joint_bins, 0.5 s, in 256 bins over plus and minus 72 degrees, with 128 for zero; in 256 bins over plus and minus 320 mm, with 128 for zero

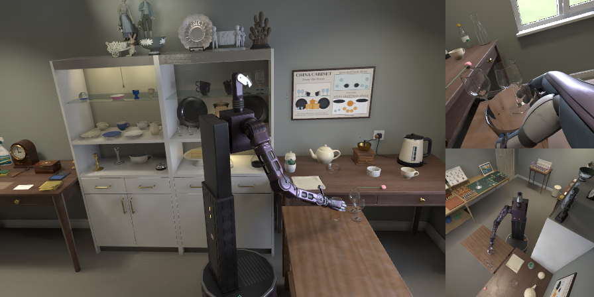R joints 7 32 -19 61 11 1 94, 526 -311 809, 61 55 -57, 67 -74 0, 64, tips 14 1 105, 17 77 106, 3 76 105, -10 75 102, -23 88 86. Torso joints 796. Base. Camera -666 -1552 1790, 34 87 -35, 92 -38 -6

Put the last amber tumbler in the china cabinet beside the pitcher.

116 150 136 184 127 86 147 154 127 128 128 128 128 128 128 128 128 128 128 128 128 128 128 128 128 128 128
